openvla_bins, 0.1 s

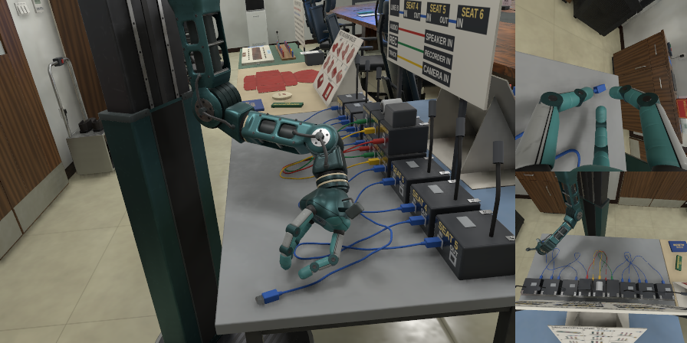R 63 164 707, -55 80 -25, -83 -49 26, 30, tips 0 -23 152, 20 12 153, -20 12 152. Base. Camera 508, -10 -90 -43

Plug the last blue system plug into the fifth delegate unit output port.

125 130 126 132 136 127 52 128 128 128 128 128 128 128 128 128 128 128 128
